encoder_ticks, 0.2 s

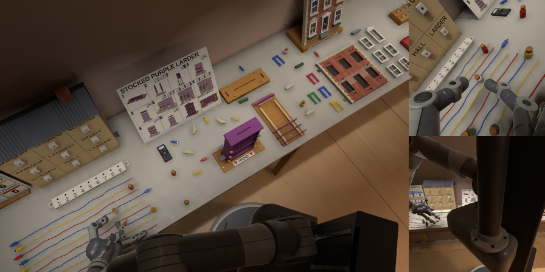R joints -26 56 8 90 -88 82 -114, 648 112 124, 29 -73 -61, -89 4 -46, 27, tips 0 -27 176, 30 124 157, 0 24 178, -30 125 157. Torso joints 843. Base. Camera 277 131 1300, 12 -37 -92, -95 -31 0
1750,2683,2137,3068,1047,2977,755,27,0,-27,176,30,124,157,0,24,178,-30,125,157,843,0,0,2048

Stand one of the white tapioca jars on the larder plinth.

1719,2721,2114,3047,1023,2997,603,27,0,-26,176,30,124,157,0,24,178,-30,125,156,843,0,0,2048
